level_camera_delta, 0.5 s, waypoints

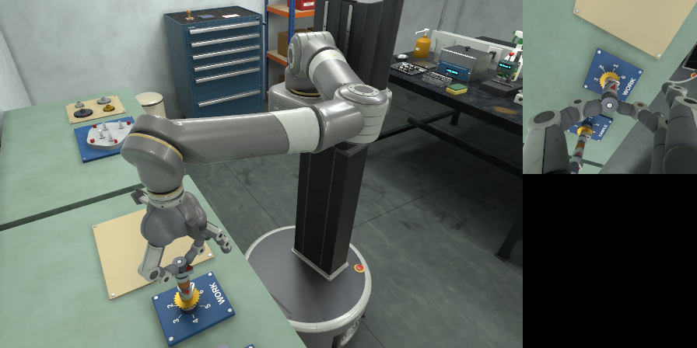R -163 554 467, 1 100 0, 62 0 78, 19, tips 0 -23 157, 30 96 176, 0 19 160, -30 95 177. Base. Camera 1551, -1 58 82, 100 1 0

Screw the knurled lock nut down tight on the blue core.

R496500503500498500509t500494501i500500500m500505500r500500500 B500500500
